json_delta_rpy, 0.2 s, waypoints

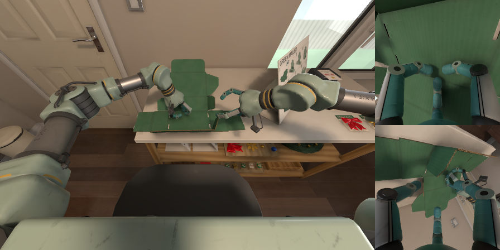R 472 -155 127, 46 57 -68, 2 76 65, 74, tips 0 -45 146, 39 22 146, -39 22 147. L 552 17 11, -1 -40 -92, -48 80 -34, 21, tips 0 19 133, 16 -9 132, -17 -10 132. Base. Head 0 52. Camera 100 -2 491, 62 0 -79, 0 -100 0

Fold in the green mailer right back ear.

{"right": {"position": {"x": -24.8, "y": -23.5, "z": -16.5}, "rotation": {"roll": 5.9, "pitch": 5.7, "yaw": -8.4}, "thumb": {"thumb_x": 0.0, "thumb_y": 0.6, "thumb_z": 0.0}, "index": {"index_x": -0.1, "index_y": 0.0, "index_z": 0.1}, "middle": {"middle_x": 0.0, "middle_y": -0.1, "middle_z": 0.1}}, "left": {"position": {"x": -1.8, "y": 0.0, "z": -8.2}, "rotation": {"roll": -0.8, "pitch": -0.1, "yaw": 0.0}, "grip": 0.18, "thumb": {"thumb_x": 0.0, "thumb_y": 6.8, "thumb_z": 3.1}, "index": {"index_x": 0.2, "index_y": -0.2, "index_z": 0.2}, "middle": {"middle_x": 0.1, "middle_y": -0.2, "middle_z": 0.4}}, "base": {"forward": 0.0, "left": 0.1, "turn_left": 0.0}, "head": {"pan": 0.1, "tilt": 0.0}}
